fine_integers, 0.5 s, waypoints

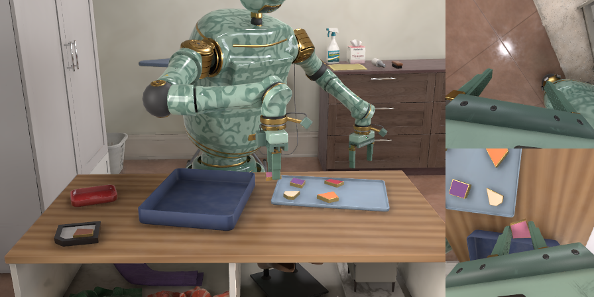R 527 -285 739, 0 1 -100, 83 -55 0, 36. L 286 491 512, 2 0 -100, 0 -100 0, 110. Camera 1398 -1224 1216, -72 63 -30, 67 75 -3
52727,-28459,73897,-27655,-14845,-100,3630,28575,49100,51220,-31396,-42,-245,11000

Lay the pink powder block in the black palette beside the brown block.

43210,-46326,73907,-22818,-21496,80,3362,28579,49104,51224,-31387,-42,-239,11000
